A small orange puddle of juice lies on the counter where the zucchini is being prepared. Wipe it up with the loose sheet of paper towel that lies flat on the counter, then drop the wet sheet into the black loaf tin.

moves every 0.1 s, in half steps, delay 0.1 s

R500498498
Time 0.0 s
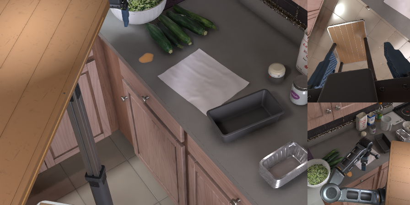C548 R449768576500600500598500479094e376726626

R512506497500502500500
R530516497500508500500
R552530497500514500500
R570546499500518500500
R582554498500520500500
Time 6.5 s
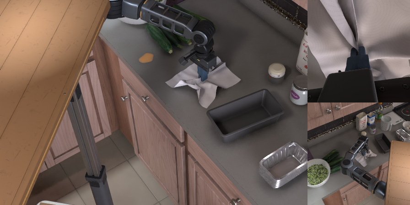C548 R528839577500600500565500424003e445769610

R484406503500492502500e487460513
R470420505500478502500
R460436510500466500500
R454444510500464500500
R450450510500464500500
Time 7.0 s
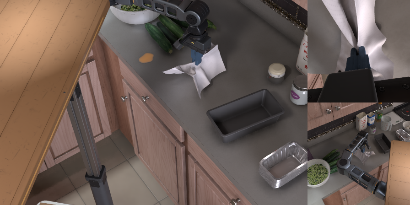C548 R520819579500600500580500440003e438759616

R450460510500464500500
R453472512500464502500
R454482510498464502500
R456490508500464500500
R454494510500464500500
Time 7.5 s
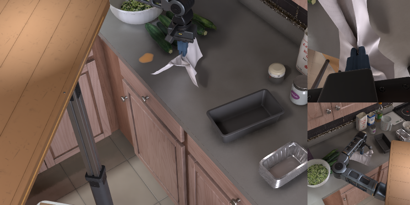C548 R508813582500600500595500470003e427755622

R454496510500464500500
R454498510500464500500
R452498510500464502500
R452498510500464502500
R454498510500464500500
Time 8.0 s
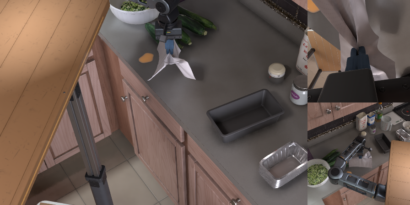C548 R495813585500600500600500504003e415754627

R454498510500464500500
R452498510500464500500
R452498510500464500500
R454498510500464500500
R454500510500466502500
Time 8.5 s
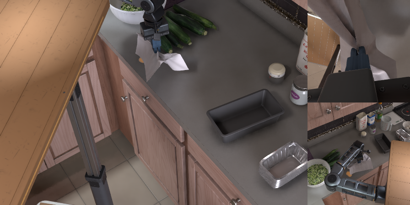C548 R483813589501600500592499538003e402753630

R460500508500470502500
R470498505500476500500
R480496503500484500500
hold
R498498500
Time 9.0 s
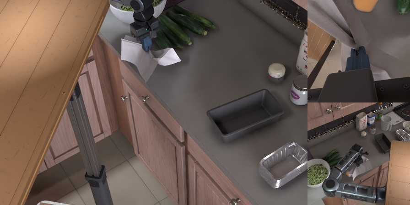C548 R475814591500600500584500555003e395753631

hold
hold
hold
hold
R502498496
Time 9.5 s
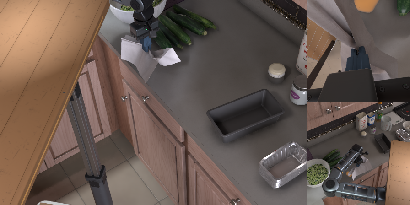C548 R475814591500600500584500555003e395753631

hold
hold
hold
hold
hold
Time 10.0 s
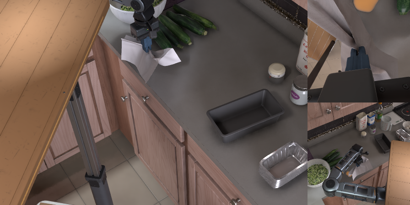C548 R476814591500600500584500555003e396753631

R498520498
R498546498
R500564498
R500570498
R500574498
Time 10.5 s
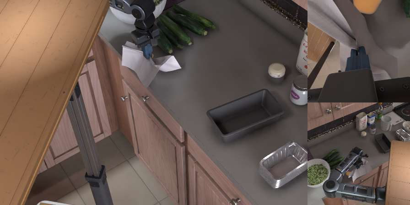C548 R476827591500600500584500555003e396760631

R500572496
R500558496
R498542498
R498534500
R496530502
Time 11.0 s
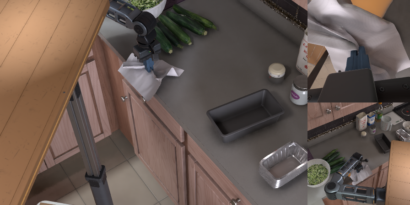C548 R476843591500600500584500555003e397769631

R494516508
R489504515
R487500517
R485500517
R485500519
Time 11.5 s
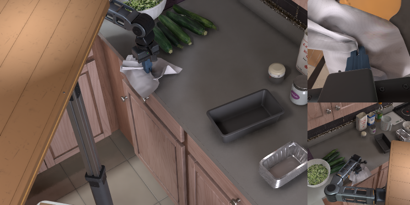C548 R473845594500600500584500554003e393770631

R487500519
R487500519e480510501
R485500519e478508501
R485500519e480502501
R487502519e482498501
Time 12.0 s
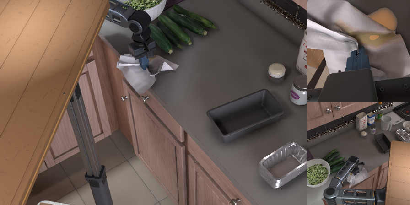C548 R470845600500600500584500554003e387770631

R487500517
R485500517
R485500519
R485500519
R485500519
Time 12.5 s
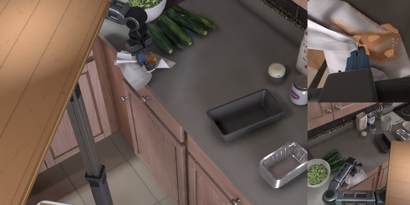C548 R467845605500600500584500555003e382769632

R485500519
R487500519
R487500517
R487500519
R485500519
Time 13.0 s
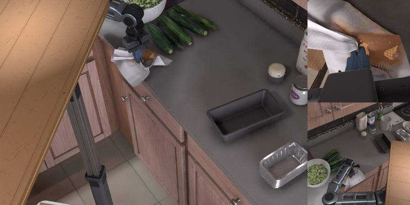C548 R463845610500600500584500554003e378768632

R485500519
R487500519
R487500519
R485500519
R487500519
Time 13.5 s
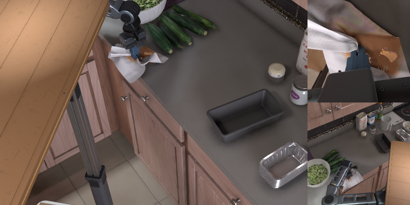C548 R460845615500600500584500555003e373768631

R487500519
R489500521500498500500
R493500522
R501502522500500500500
R507502520
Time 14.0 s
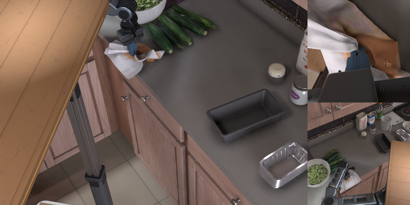C548 R458845620500600500584500555003e371767631

R513500517
R517500513
R519502511
R520502509
R522502507
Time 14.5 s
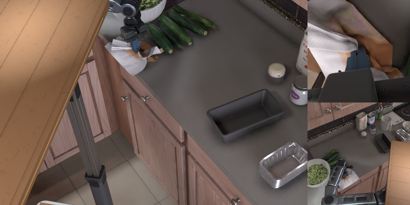C548 R462845624500600500584500555003e374767631

R522502507
R522502507
R522502505
R524502503
R524502501
